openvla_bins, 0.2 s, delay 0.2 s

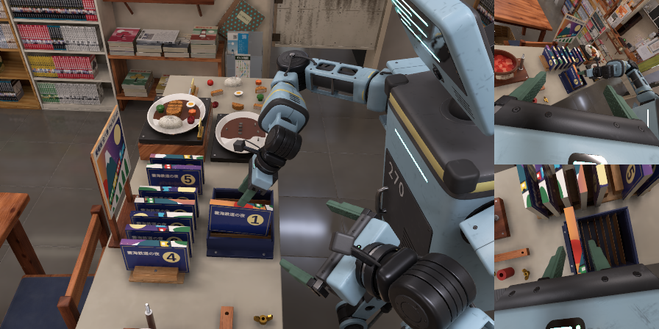R -12 84 1132, -48 66 58, 3 -64 77, 44. L 102 112 647, -52 -17 84, 64 -73 25, 110. Base. Camera 977, 2 -77 -64

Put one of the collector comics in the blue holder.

127 132 130 128 127 130 77 128 128 128 128 128 128 255 128 128 128
